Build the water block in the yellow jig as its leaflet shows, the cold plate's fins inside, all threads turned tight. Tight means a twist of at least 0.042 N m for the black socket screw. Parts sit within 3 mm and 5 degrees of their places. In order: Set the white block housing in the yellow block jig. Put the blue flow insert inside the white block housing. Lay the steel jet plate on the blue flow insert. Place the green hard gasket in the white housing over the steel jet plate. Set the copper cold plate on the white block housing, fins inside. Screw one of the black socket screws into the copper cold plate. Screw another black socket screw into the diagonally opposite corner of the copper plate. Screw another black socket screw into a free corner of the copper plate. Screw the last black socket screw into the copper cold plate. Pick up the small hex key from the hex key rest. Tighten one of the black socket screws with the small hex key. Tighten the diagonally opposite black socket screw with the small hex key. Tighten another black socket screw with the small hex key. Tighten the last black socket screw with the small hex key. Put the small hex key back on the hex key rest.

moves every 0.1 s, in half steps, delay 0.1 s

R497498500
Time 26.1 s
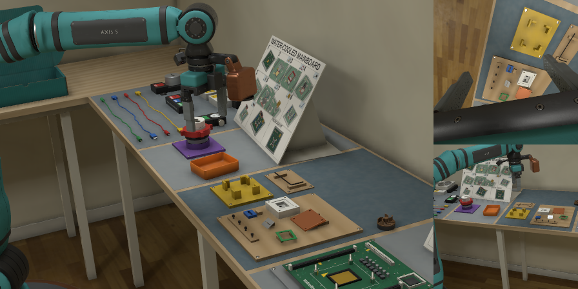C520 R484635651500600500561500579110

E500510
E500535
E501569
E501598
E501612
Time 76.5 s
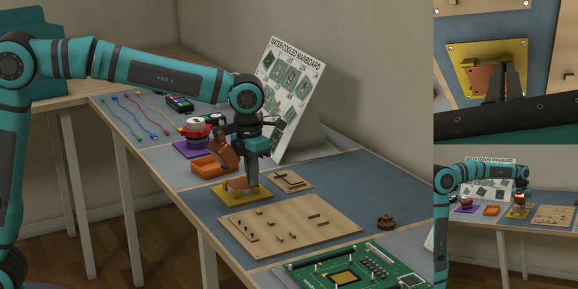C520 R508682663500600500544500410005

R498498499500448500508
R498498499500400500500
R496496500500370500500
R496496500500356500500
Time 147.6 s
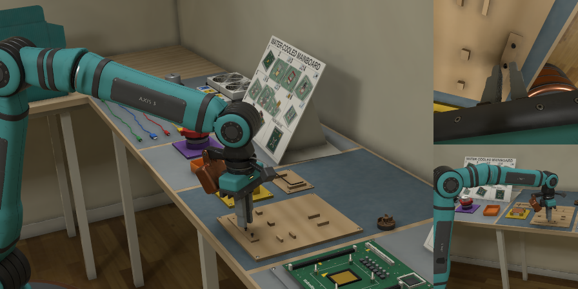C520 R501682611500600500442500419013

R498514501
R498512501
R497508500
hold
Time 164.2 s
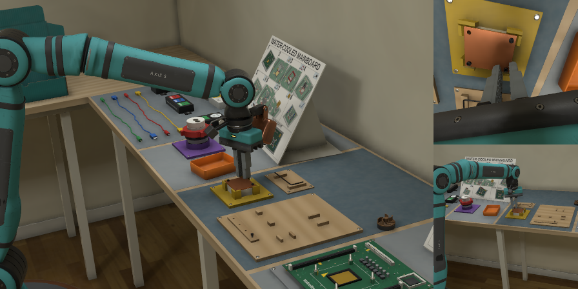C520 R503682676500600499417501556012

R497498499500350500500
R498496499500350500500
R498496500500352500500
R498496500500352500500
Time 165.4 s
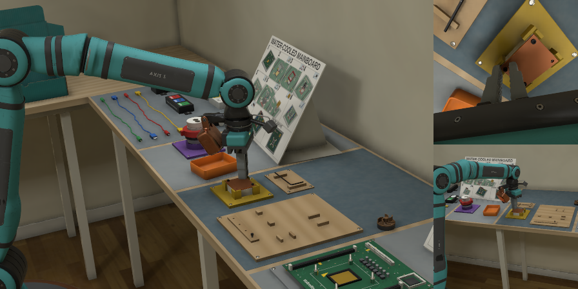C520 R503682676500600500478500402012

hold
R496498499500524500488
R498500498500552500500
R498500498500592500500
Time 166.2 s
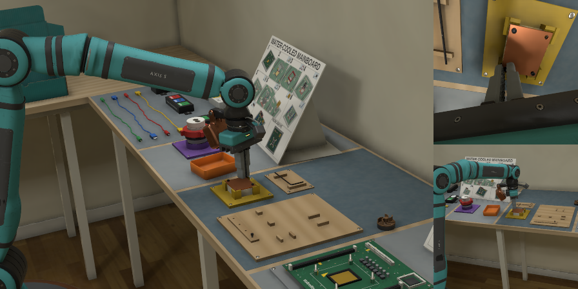C520 R503682676500600500418500443005

R497498501500650500500
R496498498500650500500
R496498499500650500500
R496498500500650500500
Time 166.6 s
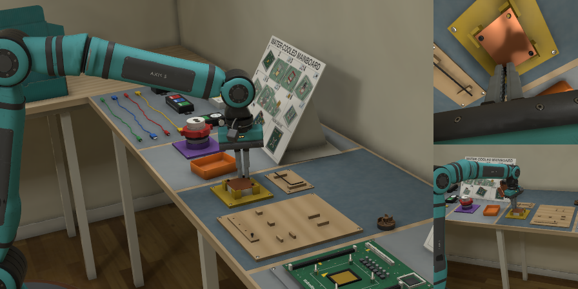C520 R503682676500600500402500520005

R496498499500650500500
R497498499500650500500
R497498500500650500500
R496498499500650500500
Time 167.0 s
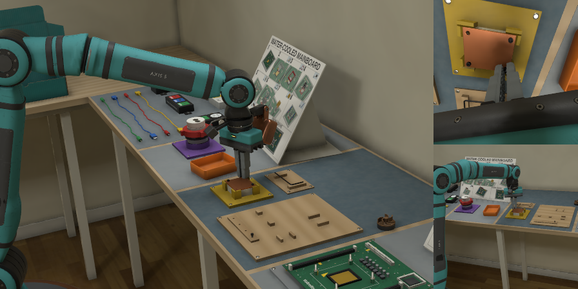C520 R503682676500600500439500579005

R496498500500650500500
R496498499500650500500
R496498499500648500500
R496498500500648500500
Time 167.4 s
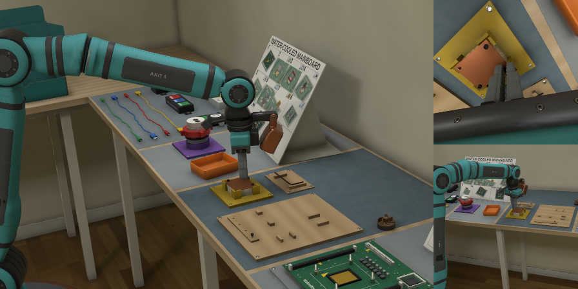C520 R503682676500600500515500599005

R496498499500648500500
R496498500500650500500
R497498500500650500500
R497498500500650500500
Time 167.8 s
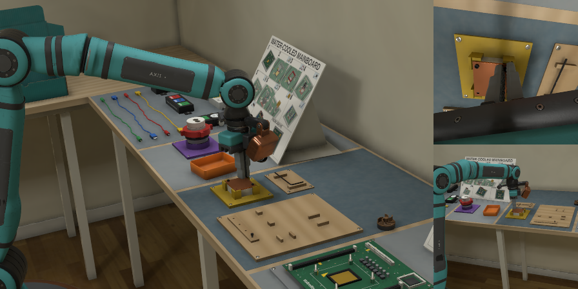C520 R503682676501600500581499558005

R496498500499650502500
R496498499499650502500
R496498500500650502500
R496498500500648500500
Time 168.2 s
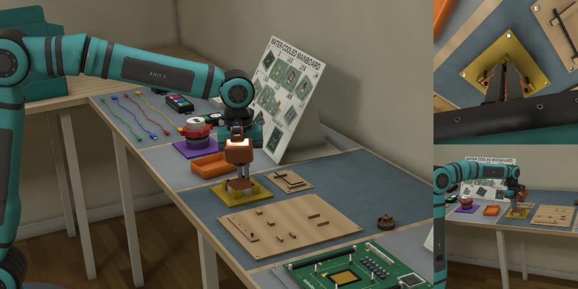C520 R503682676500600500596500471005

R498498501500648500500
R497498499500636500500
R497498500501618502500
R497498500502568501500
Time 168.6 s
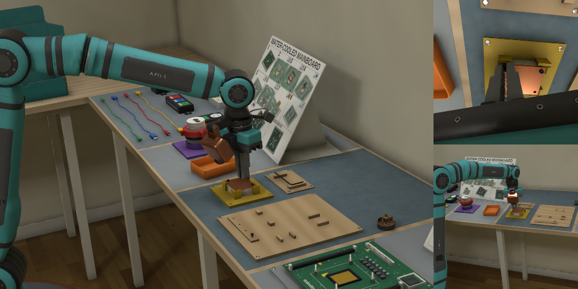C520 R503682676500600499557499418005

R497498501502510501510
R498498499500446500508
R498498499500398500500
R498496499500370500500
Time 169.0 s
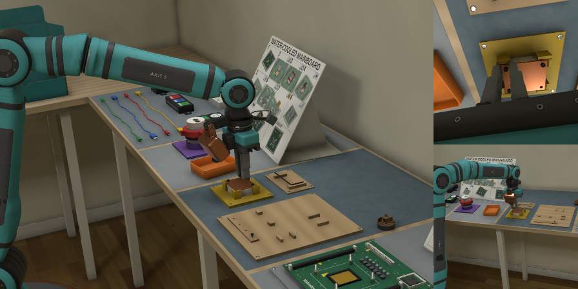C520 R503682676500600500558500419013

R497496500500356500500
R497496500500352500500
R496496500500350500500
R496496500500350500500
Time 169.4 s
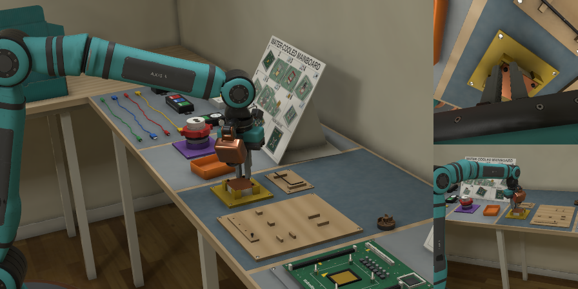C520 R503682676500600500596500473013

R498496500500352498500
R498496500500352498500
R498498500500352498500
R498498499500350500500
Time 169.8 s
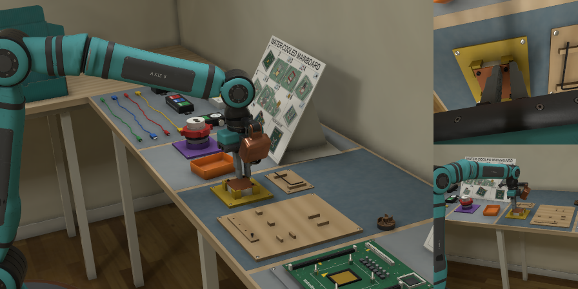C520 R503682676500600500586500551013

R498498499500350500500
R497496500500350500500
R497496499500350500500
R496496499500350500500
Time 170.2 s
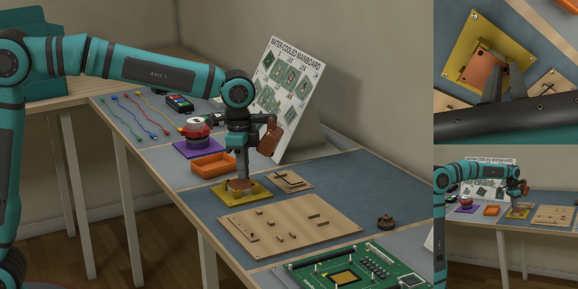C520 R503682676500600500513500599013

R498498498500350500500
R498498500500352500500
R498498499500352500500
R497496501500352500500
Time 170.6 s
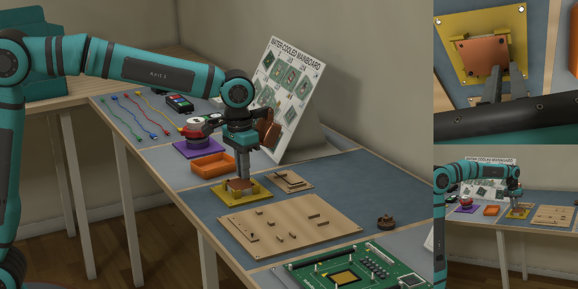C520 R503682676500600500446500584013

R497496500500350500500
R497496500500350500500
R497498499500350500500
R498498499500350500500
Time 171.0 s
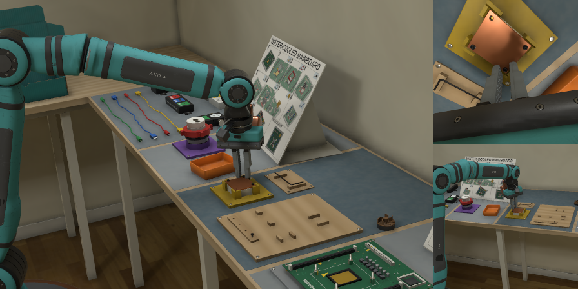C520 R503682676500600500402501519013

R498496500500350500500
R498496500500350500500
R498496499499352502500
R498498499499358502500
